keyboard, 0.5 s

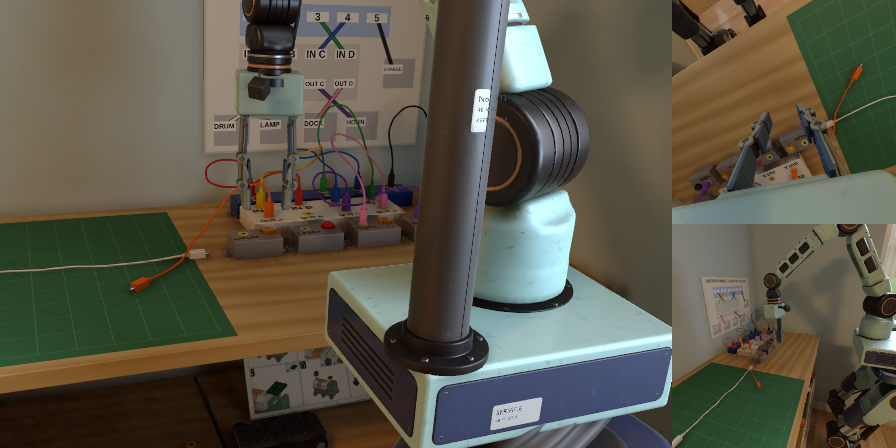R -85 360 1125, 1 100 -6, -98 0 -18, 46. Base. Camera 501, 2 34 94, 100 -6 0

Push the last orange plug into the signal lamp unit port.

> a69 f8 w22 k16 e13 l1
